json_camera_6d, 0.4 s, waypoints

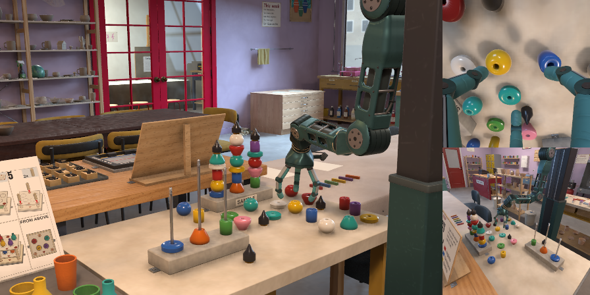R 243 148 1690, -6 97 23, -14 22 -97, 92, tips 0 -54 153, 47 27 152, -47 27 153. Base. Camera 549, -1 -98 -19
{"arm": {"position": [0.243, 0.148, 1.690], "rotation": [0.989, 0.094, -0.117, -0.136, 0.224, -0.965], "gripper": 0.092, "thumb": [0.000, -0.054, 0.153], "index": [0.047, 0.027, 0.152], "middle": [-0.047, 0.027, 0.153]}, "base": [0.000, 0.000, 0.000]}

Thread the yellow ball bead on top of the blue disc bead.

{"arm": {"position": [0.262, 0.163, 1.726], "rotation": [0.985, 0.076, -0.154, -0.167, 0.222, -0.961], "gripper": 0.092, "thumb": [0.000, -0.055, 0.153], "index": [0.046, 0.027, 0.153], "middle": [-0.048, 0.027, 0.152]}, "base": [0.000, 0.000, 0.000]}
